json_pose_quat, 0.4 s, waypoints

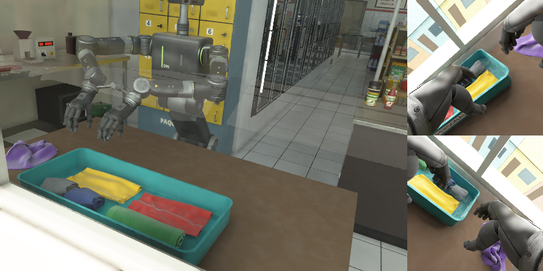R 634 -74 953, 16 8 -98, 98 13 17, 73, tips 15 3 124, 21 91 126, 4 91 125, -12 91 121, -28 93 108. L 635 75 953, 16 -9 -98, -97 15 -18, 72, tips 15 -3 124, 21 -91 125, 4 -90 125, -13 -91 121, -27 -93 108. Base. Camera 1531 885 1463, -84 -39 -38, -45 89 9
{"right": {"position": [0.634, -0.074, 0.953], "rotation": [0.035, 0.653, 0.752, 0.085], "gripper": 0.073, "thumb": [0.015, 0.003, 0.124], "index": [0.021, 0.091, 0.126], "middle": [0.004, 0.091, 0.125], "ring": [-0.012, 0.091, 0.121], "little": [-0.028, 0.093, 0.108]}, "left": {"position": [0.635, 0.075, 0.953], "rotation": [0.034, -0.647, 0.757, -0.087], "gripper": 0.072, "thumb": [0.015, -0.003, 0.124], "index": [0.021, -0.091, 0.125], "middle": [0.004, -0.090, 0.125], "ring": [-0.013, -0.091, 0.121], "little": [-0.027, -0.093, 0.108]}, "base": [0.000, 0.000, 0.000]}

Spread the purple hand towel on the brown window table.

{"right": {"position": [0.634, -0.075, 0.952], "rotation": [0.035, 0.653, 0.752, 0.084], "little": [-0.027, 0.093, 0.108]}, "left": {"position": [0.635, 0.074, 0.953], "rotation": [0.033, -0.647, 0.757, -0.087], "thumb": [0.015, -0.003, 0.125], "index": [0.021, -0.090, 0.126]}, "base": [-0.028, -0.094, -0.003]}
